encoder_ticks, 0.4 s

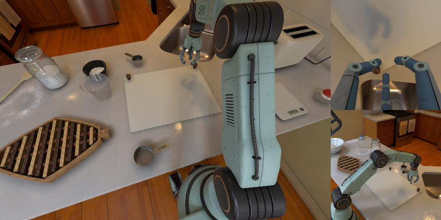R joints 12 38 65 2 69 -38, 594 -126 102, 1 1 -100, 90 43 1, 37, tips 0 -20 147, 26 15 146, -26 15 147. Torso joints 276. Base. Camera 37 190 596, 49 -15 -86, -30 -96 0
2187,2481,2791,2075,2828,1611,37,0,-20,147,26,15,146,-26,15,147,276,0,0,2048

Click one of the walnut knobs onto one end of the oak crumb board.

2240,2601,2592,2073,2912,1605,37,0,-20,147,26,16,146,-25,15,147,276,0,0,2048
